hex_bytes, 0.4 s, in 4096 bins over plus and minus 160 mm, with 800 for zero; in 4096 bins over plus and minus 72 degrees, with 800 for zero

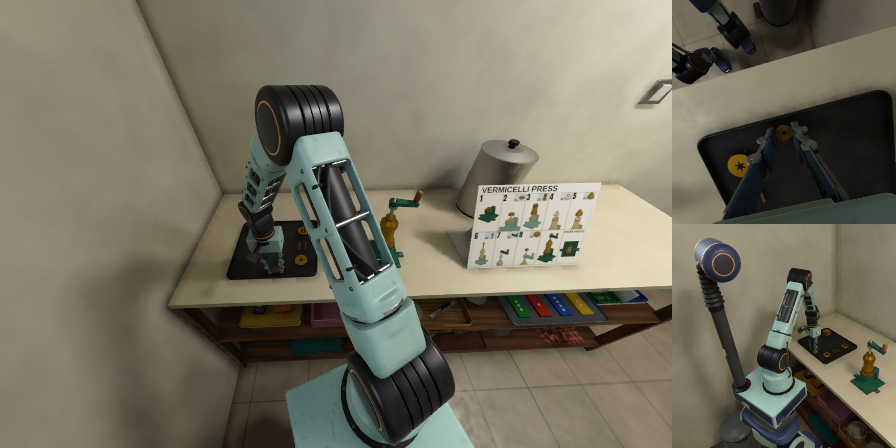R -214 668 452, -1 100 1, -100 -1 -5, 26. Base. Head -22 45. Camera 1498, 0 71 71, 100 0 0

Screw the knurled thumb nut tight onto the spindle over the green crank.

8007F37B68018027C7E66800800800800800
